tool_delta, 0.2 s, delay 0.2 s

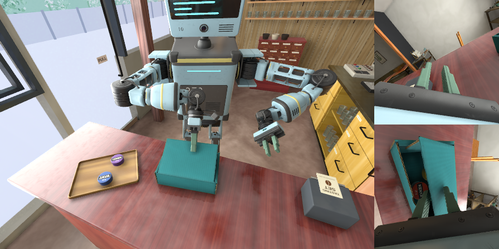R 10 499 487, -8 77 -64, -9 -64 -76, 31. L 305 477 441, -22 0 -98, -67 73 15, 24. Base. Camera 612, -2 61 79, 100 4 0

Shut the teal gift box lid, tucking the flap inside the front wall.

R500495502497500500498 L453447503495505532500 B500500500
